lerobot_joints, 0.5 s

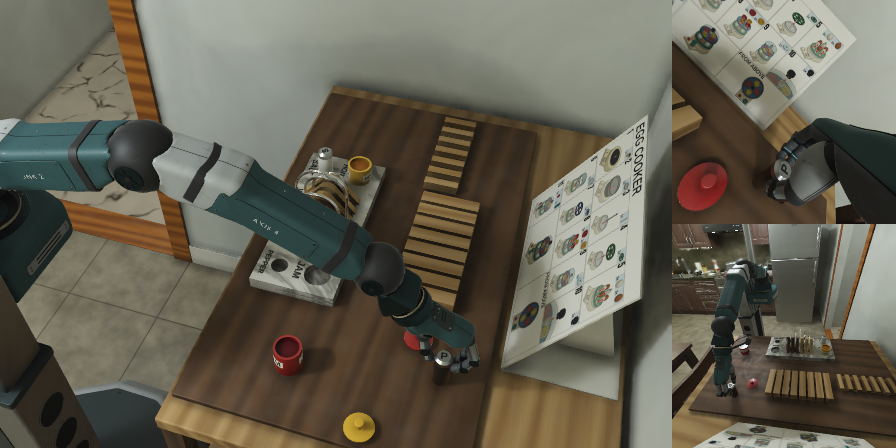R joints 87 67 51 25 0, 121 -767 72, 0 0 -100, 6 -100 0, 28, tips 15 25 124, 21 69 125, 4 67 125. Torso joints 715. Base. Camera -528 -807 1066, 64 22 -73, 32 -95 0
{"j1.pos": 86.6, "j2.pos": 67.0, "j3.pos": 51.4, "j4.pos": 24.7, "j5.pos": -0.3, "grip.pos": 29, "thumb_x.pos": 15.1, "thumb_y.pos": 24.9, "thumb_z.pos": 124.3, "index_x.pos": 21.0, "index_y.pos": 69.0, "index_z.pos": 125.0, "middle_x.pos": 4.2, "middle_y.pos": 67.3, "middle_z.pos": 125.1, "t1.pos": 714.7, "forward.pos": 0.0, "left.pos": 0.0, "turn_left.pos": 0.0}

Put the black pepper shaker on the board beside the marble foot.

{"j1.pos": 86.6, "j2.pos": 66.8, "j3.pos": 51.6, "j4.pos": 24.7, "j5.pos": -0.3, "grip.pos": 11, "thumb_x.pos": 15.2, "thumb_y.pos": 30.6, "thumb_z.pos": 123.2, "index_x.pos": 21.0, "index_y.pos": 64.5, "index_z.pos": 125.0, "middle_x.pos": 4.1, "middle_y.pos": 64.4, "middle_z.pos": 124.7, "t1.pos": 714.7, "forward.pos": 0.0, "left.pos": 0.0, "turn_left.pos": 0.0}
